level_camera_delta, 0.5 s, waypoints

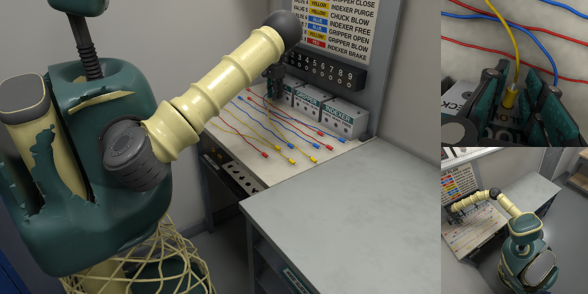R 193 667 1388, 1 100 0, -48 0 88, 24. Base. Camera 1585, -5 56 83, 100 9 0

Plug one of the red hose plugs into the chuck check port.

R466451500501479500500 B500500500
